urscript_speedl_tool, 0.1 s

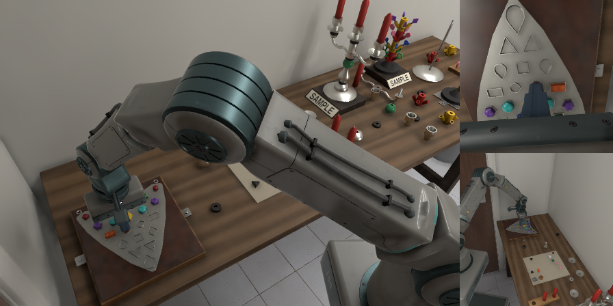R -223 697 452, 0 100 -1, -87 -1 -50, 0. Base. Camera 746, 2 71 70, 100 -2 0

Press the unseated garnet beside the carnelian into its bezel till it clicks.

speedl(in_tool([-0.010, -0.017, -0.071, -0.01, -0.06, 0.00]), a=5)
rq_move(204)
set_base([0.000, 0.000, 0.00])
